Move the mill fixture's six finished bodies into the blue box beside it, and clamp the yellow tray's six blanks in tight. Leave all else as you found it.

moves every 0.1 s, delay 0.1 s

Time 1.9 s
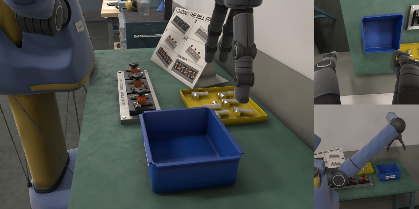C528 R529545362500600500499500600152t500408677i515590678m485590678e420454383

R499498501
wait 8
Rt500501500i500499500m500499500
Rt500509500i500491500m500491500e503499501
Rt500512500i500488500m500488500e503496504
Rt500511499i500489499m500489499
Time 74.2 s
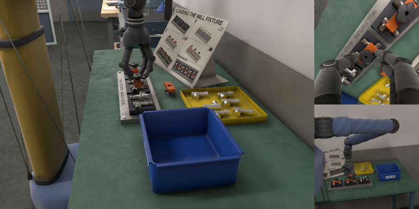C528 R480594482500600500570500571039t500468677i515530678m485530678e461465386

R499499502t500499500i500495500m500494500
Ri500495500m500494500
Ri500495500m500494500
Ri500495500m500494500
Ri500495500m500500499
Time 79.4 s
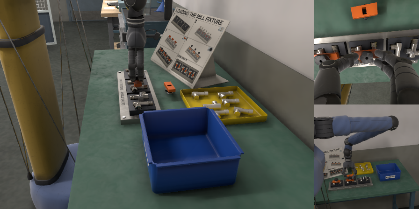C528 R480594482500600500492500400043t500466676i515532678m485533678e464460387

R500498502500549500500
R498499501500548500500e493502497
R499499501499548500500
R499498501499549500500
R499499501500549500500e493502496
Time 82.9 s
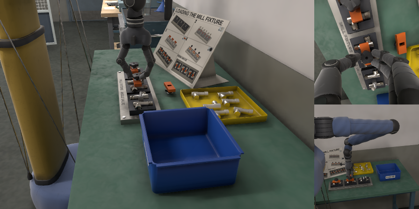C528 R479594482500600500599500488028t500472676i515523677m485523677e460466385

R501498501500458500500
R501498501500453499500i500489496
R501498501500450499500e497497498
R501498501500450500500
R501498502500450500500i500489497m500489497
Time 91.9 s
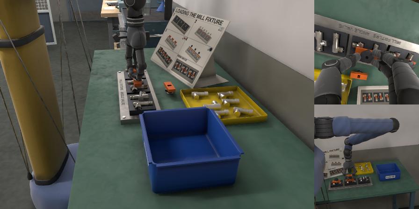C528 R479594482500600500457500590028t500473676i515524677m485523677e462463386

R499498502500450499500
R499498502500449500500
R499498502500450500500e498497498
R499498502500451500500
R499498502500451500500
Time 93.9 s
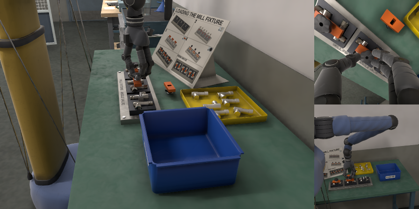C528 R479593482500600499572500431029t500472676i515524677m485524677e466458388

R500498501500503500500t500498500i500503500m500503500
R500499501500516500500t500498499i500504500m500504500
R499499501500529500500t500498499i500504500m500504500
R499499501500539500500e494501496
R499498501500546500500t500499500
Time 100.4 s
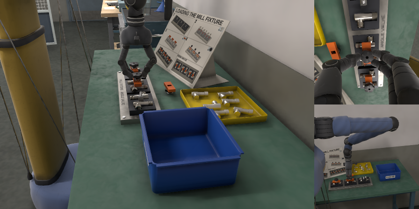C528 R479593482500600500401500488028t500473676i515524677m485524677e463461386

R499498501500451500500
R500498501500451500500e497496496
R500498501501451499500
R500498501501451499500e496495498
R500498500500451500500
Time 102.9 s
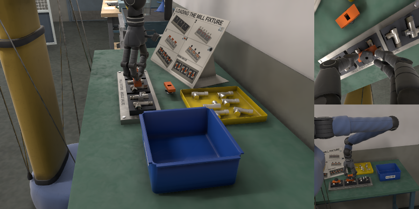C528 R479593482500600500451500413043t500466677i515532678m485532678e464460386

R499498502500549500500
R499499501500548500500
R499499501500548500500e495501498
R499499501500549500500
R499498501499549500500
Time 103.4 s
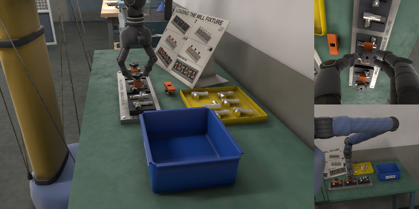C528 R479593482500600500401500484043t500467677i515532678m485532678e463461386

R498499501499549501500e497502498
R499499502500549500500
R499499501500549500500
R499499501500548500500e495501498
R499498501500549500500
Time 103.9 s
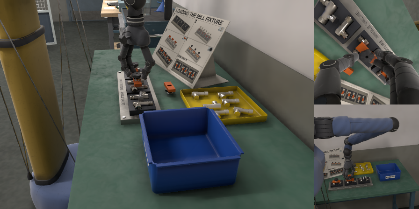C528 R479593482500600500426500567043t500467677i515532678m485532678e462462386

R499498501500549500500
R499499501499545500500e496501496
R499499501499540500500t500502500
R499499501500532500500t500510500i500492501m500492501
R499499501500522500500t500503499i500499500m500499500
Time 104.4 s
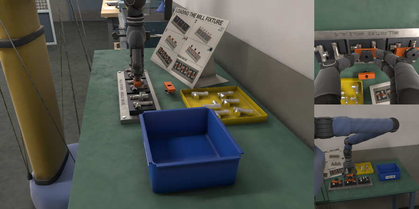C528 R480593482500600500501500600042t500467677i515532678m485532678e462463386

R499498501500512500500t500508497i500495498m500495498
Rt500514495i500492497m500491497
Rt500518493i500488496m500488496
hold
Rt500519494i500488497m500490498
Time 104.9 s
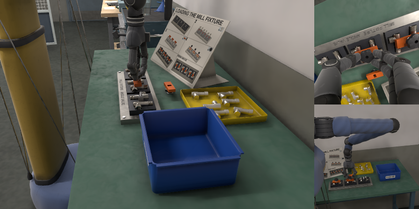C528 R479593482500600500522500597029t500473676i515525676m485524676e461464385

R499498503500495500500
R499498503500487500500e500496500
R499498503500477500500m500491497
R499498503500467500500
R499498503500459500500
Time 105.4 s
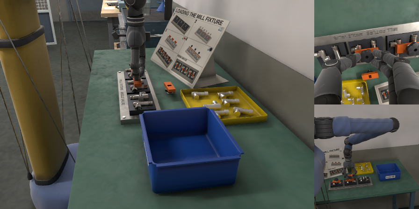C528 R480593482500600500499500600028t500473676i515525677m485523677e462463386

R498498502500453500500e497498498
R498498502500451500500
R498498502500450500500e498496498
R498498502500450500500
R498498502500449500500e498496497
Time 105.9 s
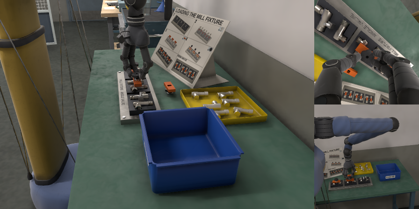C528 R480593482500600500425500566028t500474676i515526677m485524677e462462386

R498498501500450500500
R498498501500450500500e497497497
R498498501500450500500
R499498500500450499500e497496498
R499498500500450499500
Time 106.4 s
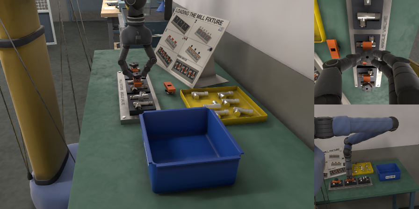C528 R479593482500600500402500482028t500474676i515526677m485524677e463461386

R499498500500450500500
R500498500500450500500e497497498
R500498500500450500500
R500498499500450499500e496495497
R501498499500450499500
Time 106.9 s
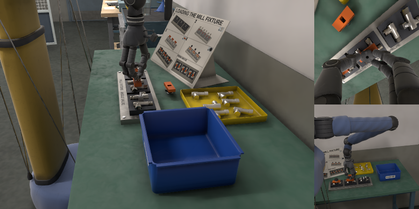C528 R479593482500600500453499411028t500474676i515526677m485524677e464460387

R501498500500450500500
R501498500500455500500e497496497
R501498500500461500500
R501497500500471499500
R501495501500481499500
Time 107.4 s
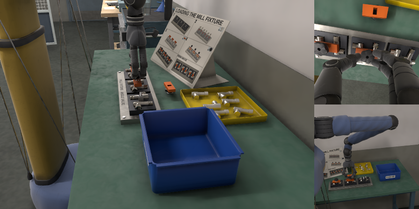C528 R479593482500600500531500405028t500474676i515526677m485524677e465458387

R501495501500490500500
R501497501500496500500
hold
hold
R501489501
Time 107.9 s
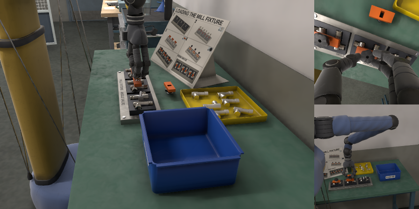C528 R479592482499600500542500409028t500474676i515526677m485524677e465458387

R503481505500502499500e500488500
R512483518500512499500
R522492532499522500500
R529500542499529501500
R532506545499532501500
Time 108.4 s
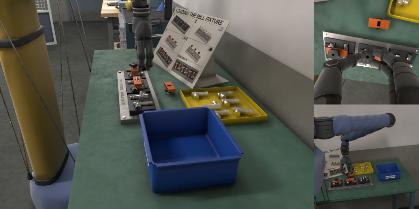C528 R486587491500600500521500402028t500474676i515526677m485524677e473455392

R530516544500531500500t500517494i500486496m500489497
R527525540500529499500e533520536
R523530535500527499500e527523533
R521529531500524499500e521524530
R513529521500515499500e511523518
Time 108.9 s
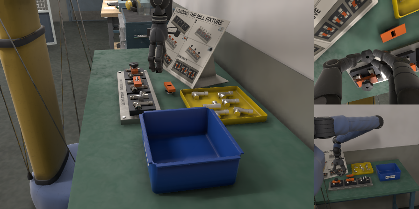C528 R501599512499600499468499405028t500474676i515526677m485524677e495464414

R506526511501507499500e502519508
R501519503
R499511500
R498506500500500499500
R498504501
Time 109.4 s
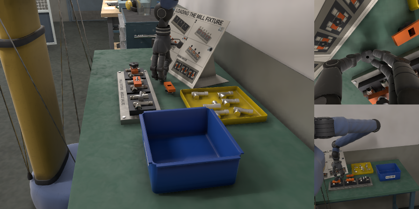C528 R504609516500600500458500409028t500474676i515526677m485524677e498472421

hold
hold
Rt500512496i500489497m500491498
Rt500504499i500496499m500497499
Rt500499500i500501500m500501500
R499499501t500498500i500502500m500502500
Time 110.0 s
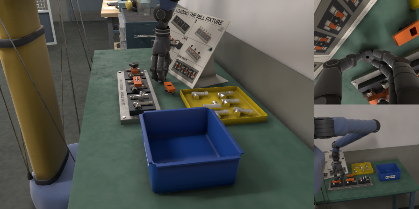C528 R504610516500600500458500409029t500474676i515526677m485525677e498473421

R499491501t500497500i500503500m500503500
R499482500500501500500t500497500i500504500m500504500
R497475498500506500500
R494474494499514499500t500496499i500503500m500504500
R489475488497525498500t500488500i500511501m500512501e489496485
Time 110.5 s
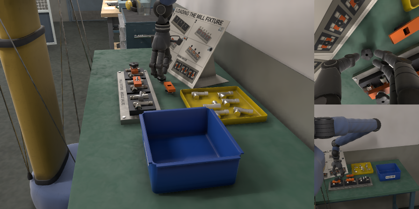C528 R504604515500600500455500411038t500469677i515531677m485529677e498470419

R484477483496535498500t500480500i500518500m500520501e488498486
R483478480495541498500t500479500i500520500m500521500e491494488
R483479480495542498500t500486500i500514500m500515500e494490491
R483480480494542499500
R483480480494542500500m500503500
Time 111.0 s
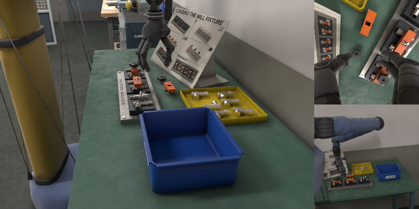C528 R497592506503600494412499453083t500446676i515552678m485552678e493466413

R483484479494543501500
R482493477494545503500e490494489
R482501476494547504500
R483506476494547504500
R482507476495546504500e479496480
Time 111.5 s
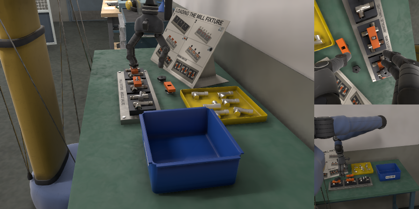C528 R488587494491599486405496532087t500444677i515554678m485555678e488463407

R483507478496543504500e482483481
R486505482497537504500e480484479
R489503487498527504500e479494480
R492502491499517502500e482500485
R496501495500510501500
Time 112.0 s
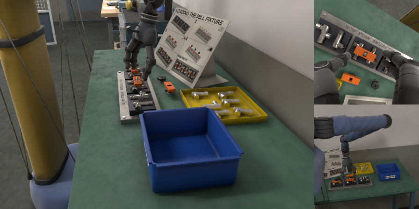C528 R480591483476597492450495587087t500444677i515554678m485555678e479459397

R498500498500505501500
hold
R499499501500500500500
hold
hold
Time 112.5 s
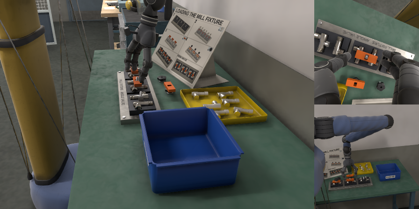C528 R479592481474596494459495591087t500444677i515554678m485555678e476459395

hold
hold
hold
R499506502
R498513502
R498516501
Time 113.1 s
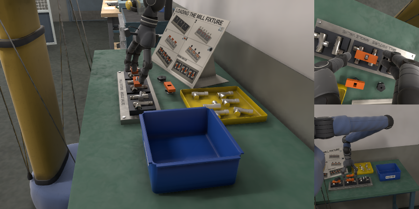C528 R479594481474596494459494591087t500444677i515554678m485555678e476460395

R499513500
R499509501
R498505501t500504500i500496500m500496500
Rt500512500i500488500m500488500
R499499501t500512500i500488500m500488500
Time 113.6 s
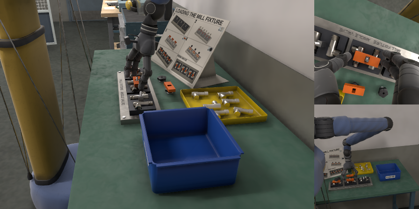C528 R478599481474596494459494591083t500446677i515552678m485552678e476464396

Rt500506500i500495500m500495500
hold
Rt500508499i500497499m500493499
Rt500514497i500492498m500488498
hold
R499499501500501500500t500517497i500491499m500483498
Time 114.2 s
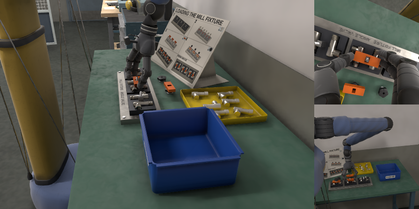C528 R478599481474596494459495591066t500455676i515539677m485548678e476464396

Ri500493500m500482498
hold
R499497502m500481498
R499490502
R499481502
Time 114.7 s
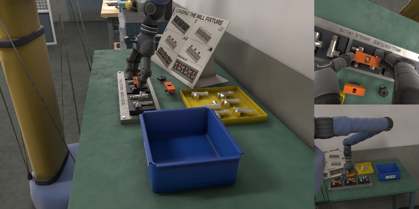C528 R478599481474596495460494591061t500456676i515531676m485548678e476464396

R500474504e497485495
R503474507e503485501
R513481520t500514498i500501500m500481497
R522491532
R530499540t500513498
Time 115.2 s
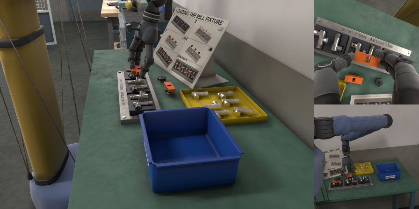C528 R482589486475597495460494591061t500457676i515531676m485549678e479458397

R532504543
R531510543e535508539
R528516541m500481497
R525520536
R521521530
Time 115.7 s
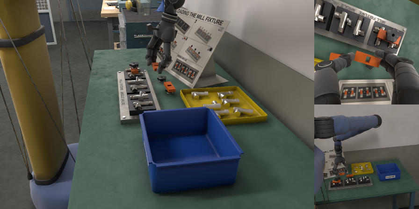C528 R499595508474596494460494591061t500457676i515532676m485549678e498462418

R513521519
R504521509
R500516502
R499509500
R499505500
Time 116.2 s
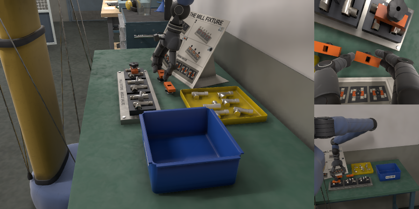C528 R504605514474596494460494591061t500457676i515532676m485549678e504471428

R499503501
R499501501
hold
hold
R499500501t500506499m500490499
Rt500499500m500499500
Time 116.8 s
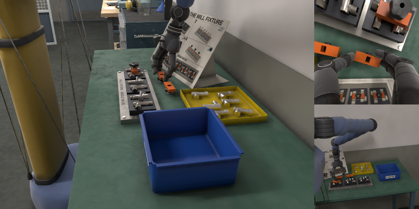C528 R504607514474596495460494591061t500457676i515532676m485549678e504472428

Rt500498500i500502500m500501500
Rt500498500i500503500m500502500
R499499501t500497500i500505500m500504500
R499497501t500492500i500513501m500508500
R499490501t500490500i500519501m500509500e501492499
R498482501500501499500t500505500i500497501m500495499
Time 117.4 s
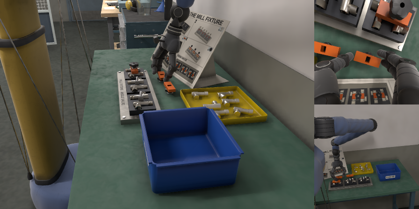C528 R504607514474596495460494591077t500449676i515541677m485556678e504472428

R493475501500507498500t500512500i500488500m500489499
R484472501500516497500t500512500i500488500m500488500
R474469501500528494500t500512500m500488500
R466468501499537492500t500505500i500497500m500488500e472491462
R463473501498539492500t500505500m500488500
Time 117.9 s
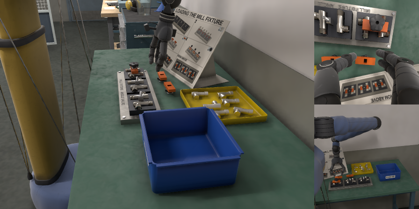C528 R496593514481598501488496599054t500462677i515535678m485543678e498467418

R464480502497538492500m500499500
R466488503497537493500t500508498i500494499m500498499
R468494504496536494500t500501500i500499500m500499500e497507498
R472498503496531496500t500505499i500496499m500494499e506502508
R479499502496522497500t500498501i500502501m500496501e513493513
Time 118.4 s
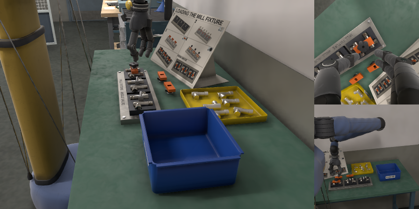C528 R479586515497600503553499585043t500468676i515530677m485536677e491467411

R486499502497515498500t500502500i500499500m500499500e512491511
R491499502498509499500t500498501i500502501m500499501e507494507
R494499501499504500500
hold
Rt500499500i500501500
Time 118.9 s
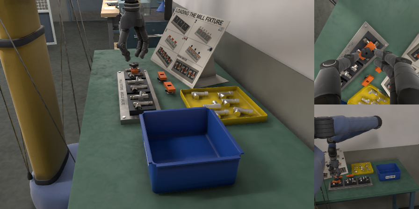C528 R474586515500600500569500572042t500467677i515531678m485532678e497465417

hold
hold
hold
R499507501499501500500
R500515501
R500517502500501500500
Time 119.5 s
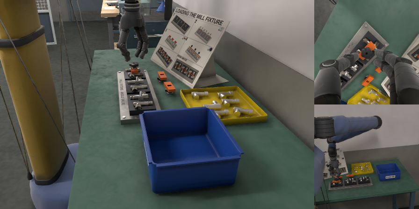C528 R474587515500600500569500572043t500467677i515532678m485532678e498466418

R500514501
R499510501
R498506501t500504500i500496500m500495500
Rt500505500i500495500
Rt500505500i500495500m500494500
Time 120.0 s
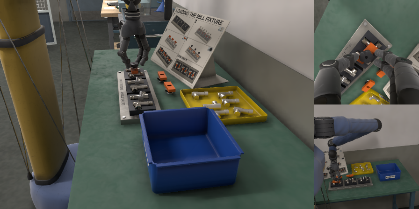C528 R474594515500600500570500571041t500467677i515531678m485531678e496471418

Rt500499500i500495500m500494500
Rt500499500i500495500m500495500
Ri500495500m500494500
R499499501i500495500m500500499
Rt500510498i500494498m500493498
Rt500519494i500488495m500487495
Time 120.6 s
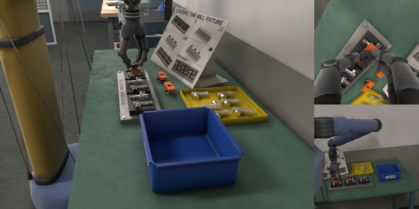C528 R474594516500600500570500571031t500469677i515523679m485523678e496471418

R499499501t500522492i500485494m500484494
Rm500484494
Rt500523491i500483493m500482493
R499499501500497500500
R499499501500493500500i500483494
R499498501500489500500m500482494e499495498
R499498501500486500500
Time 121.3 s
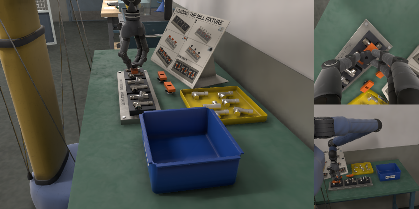C528 R474595515500600500566500575028t500472676i515522677m485522677e496471417

R499498502500481500500
R499498502500476500500
R499498501500469500500
R499498501500463500500e498497498
R499498501500458500500
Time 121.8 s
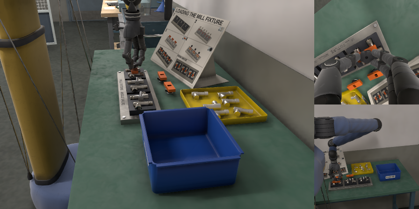C528 R474595515500600500534500594028t500472676i515523678m485521678e497470418

R499498501500454500500e499495497
R499498501500452500500
R499498501500452500500e500495499
R499498501500452500500
R499498501500452499500e499496497
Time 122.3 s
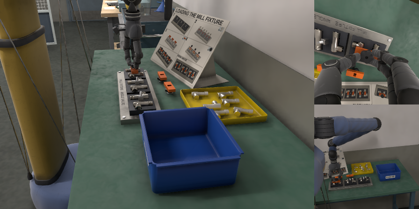C528 R474595516500600500454500589028t500472676i515523678m485522678e498468419

R499498501500452499500
R499498501500452500500t500521492m500484494e500494498
R499498500500452500500
R499498501500452500500e499496498
R499498501500452500500
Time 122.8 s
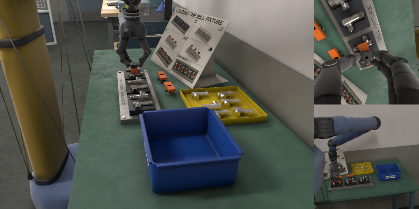C528 R474595516500600500402500521028t500472676i515523678m485522678e499467420

R500498501500452500500e500494497
R500498500500453499500
R500498501500452499500e500494496
R500498501500452500500
R500498501500452500500e499495496
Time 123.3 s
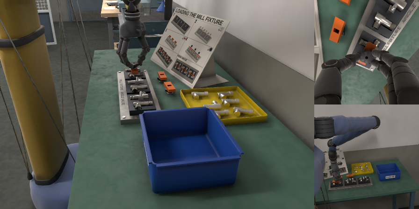C528 R474594516500600500421500438028t500472676i515523678m485522678e500465421

R500498501501452500500
R500498501501452500500e498493497
R500498501500453499500
R500498501500453499500
R500498501500452500500e498496495
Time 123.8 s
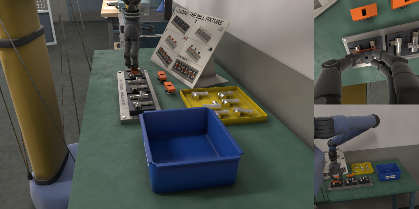C528 R474594515500600499497499400028t500472676i515523678m485522678e502462423

R500498501501452500500
R500498502501451500500e498494496
R500498502500451500500
R500498502500455500500
R500498502501462500500t500517494i500486495m500486495e496495495
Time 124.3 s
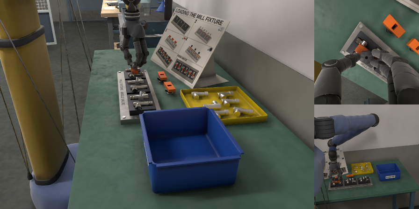C528 R474594515500600499576500435028t500472676i515523678m485522678e503461424

R500498502501472500500t500507498i500495498m500495498
R500498502500482500500t500499500i500501500m500501500
R499498502500495500500t500498500i500502500m500502500
R499499502500507500500t500497500i500503500m500503500
R499499502500521500500t500497500i500504500m500504500
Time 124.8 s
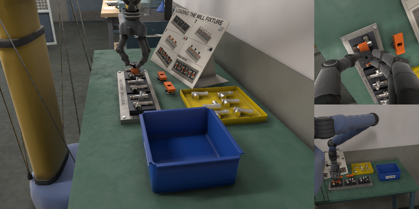C528 R474594515500600500596500473032t500469676i515525678m485524678e503459424

R499499501500532500500t500496500i500507500m500508500
R499499501500541500500t500498500m500507500e495501493
R499499501500546500500t500501500m500504500
R499499501499548500500t500501500
R498499501499549500500
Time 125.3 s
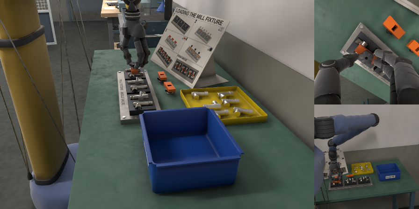C528 R474594516500600500564500423043t500466676i515532678m485532678e502461423

R499499502499549500500e496504494
R499498501500548500500
R499498501500548499500e494502492
R499499501499549499500
R499499501499549500500
